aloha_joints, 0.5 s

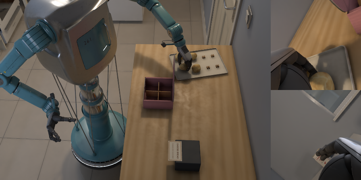R joints -46 29 -16 102 68 73 51, 223 -376 137, 98 12 15, 11 -99 8, 96, tips 15 -12 123, 21 106 124, 4 106 125. L joints 11 55 -32 94 46 -38 11, 436 364 24, 0 1 -100, -97 26 0, 29, tips 15 -15 124, 15 -74 125, 6 -44 71. Torso joints 440. Base. Camera 987 -801 1309, -41 51 -76, 82 57 -5
[0.188, 0.967, -0.561, 1.638, 0.794, -0.657, 0.194, 0.30, 0.015, -0.015, 0.124, 0.015, -0.074, 0.125, 0.006, -0.044, 0.071, -0.805, 0.504, -0.278, 1.786, 1.187, 1.279, 0.885, 1.00, 0.015, -0.012, 0.123, 0.021, 0.106, 0.124, 0.004, 0.106, 0.125, 0.440, 0.000, 0.000, 0.000]

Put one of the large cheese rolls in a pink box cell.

[0.006, 1.078, -0.431, 1.922, 0.671, -0.714, 0.444, 0.14, 0.015, -0.023, 0.123, 0.016, -0.067, 0.124, 0.006, -0.044, 0.066, -0.805, 0.505, -0.278, 1.786, 1.186, 1.279, 0.886, 1.00, 0.015, -0.012, 0.123, 0.021, 0.106, 0.124, 0.004, 0.106, 0.125, 0.440, 0.000, 0.000, 0.000]
